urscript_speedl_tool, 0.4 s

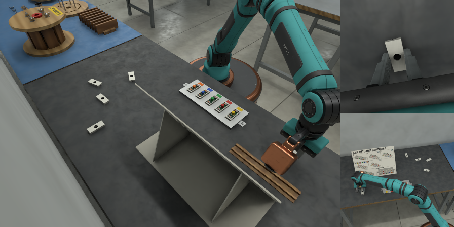R 381 617 379, 0 100 0, 60 0 -80, 26. Base. Camera 636, -1 74 67, 100 1 0

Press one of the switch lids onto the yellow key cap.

speedl(in_tool([-0.006, -0.103, -0.103, 0.00, 0.00, -0.03]), a=5)
rq_move(240)
set_base([0.000, 0.000, 0.000])
